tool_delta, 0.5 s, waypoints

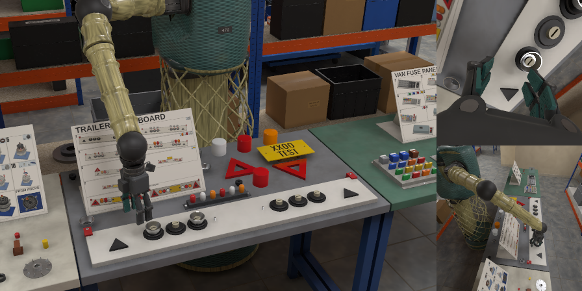R -243 967 1307, 0 100 -1, 62 0 -78, 68. Base. Camera 1058, 0 49 87, 100 -1 0

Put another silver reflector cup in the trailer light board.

R425394509500500418500 B500500500
